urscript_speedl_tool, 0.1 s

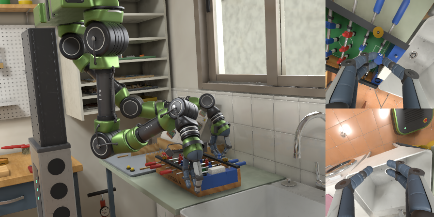R 71 392 1081, 0 100 0, -23 0 97, 31, tips 0 -24 145, 12 24 146, -12 24 146. L 229 438 1596, -5 100 3, 74 6 -67, 9, tips 0 13 144, 12 -14 146, -12 -13 146. Base. Camera 589, -1 13 99, 100 7 0

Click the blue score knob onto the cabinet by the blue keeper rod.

speedl(in_tool([0.000, 0.000, 0.000, 0.00, 0.00, 0.00]), a=5) # right
rq_move(191) # right
set_thumb([0.000, 0.000, 0.000]) # right
set_index([0.000, 0.000, 0.000]) # right
set_middle([0.000, 0.000, 0.000]) # right
speedl(in_tool([-0.008, 0.136, 0.052, 0.08, 0.00, 0.32]), a=5) # left
rq_move(255) # left
set_thumb([0.000, 0.000, 0.000]) # left
set_index([0.000, 0.000, 0.000]) # left
set_middle([0.000, 0.000, 0.000]) # left
set_base([0.000, 0.000, 0.00])
